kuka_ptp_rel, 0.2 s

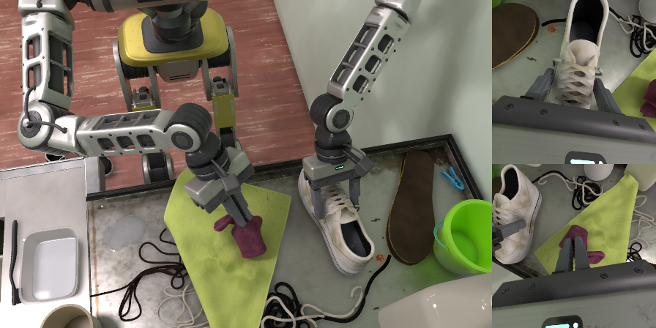R joints 73 8 -63 87 -130 82 33, 543 70 1012, 48 33 -81, 57 -82 0, 6. L joints -53 137 33 110 -116 42 84, 535 270 944, 57 7 -82, 11 -99 0, 69. Torso joints 400. Camera 795 -4 1741, -44 12 -89, 20 98 4

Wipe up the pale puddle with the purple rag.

R: PTP_REL {A1 -0.90, A2 6.79, A3 1.69, A4 9.68, A5 1.17, A6 4.96, A7 4.72}
R: GRIP(7.0)
L: PTP_REL {A1 0.00, A2 -0.07, A3 -0.03, A4 0.00, A5 -0.03, A6 -0.04, A7 -0.02}
L: GRIP(59.3)
